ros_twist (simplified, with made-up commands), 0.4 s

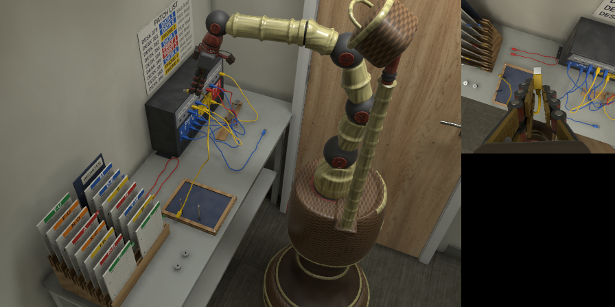R 583 1 1294, 31 4 -95, 13 -99 0, 13. Camera 165 1292 2308, 16 -69 -71, -98 -22 0

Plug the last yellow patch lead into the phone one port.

twist: {linear: {x: -0.032, y: -0.223, z: -0.005}, angular: {x: 0.00, y: 0.00, z: -0.46}}
gripper: {position: 0.000}
